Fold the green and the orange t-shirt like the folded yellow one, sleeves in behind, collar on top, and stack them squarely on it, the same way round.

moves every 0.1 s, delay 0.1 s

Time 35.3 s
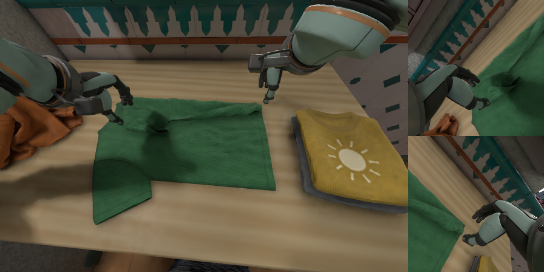C555 R533558321500600503508497600040t513513604i518566606m503566605e592492257 L453558308501600507493507401041t513487605i518434606m503434605e381536265 E505530

R488499499498496499500e494505510 L501499503498500501500
R476499500497493499500e488508516 L502499507496500501500
R470500501496491500500e483507517 L503501509494500500500
R468501501495490500500e480506517 L503502510494500500500
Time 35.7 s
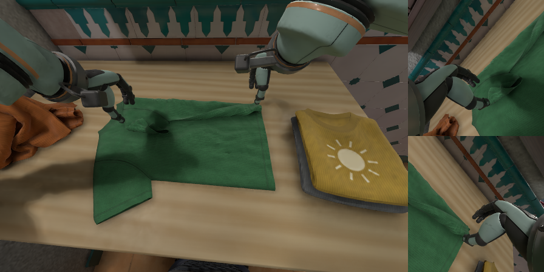C555 R527558321501600500501500600040t513513604i518566606m503566605e589493260 L454559310500600503493503400041t513487605i518434606m503434605e382536266 E505530

R467500501495489500500 L502503510494500501500
R467501500495488500500 L502505508494500501500
R468503501494488500500 L503507508493500500500
R470504501494488499500 L502508508493500500500
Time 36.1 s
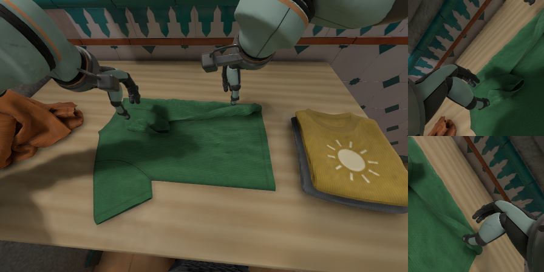C555 R512560322503600491484509598040t513513604i518566606m503566605e580495267 L455561315499600493493493401041t513487605i518434606m503434605e386538270 E505530

R473505501495488500500 L501509506494500501500
R476506501495488500500 L501509503495500501500
R481511500496492500500 L502511502497500500500
R484517500 L501514501
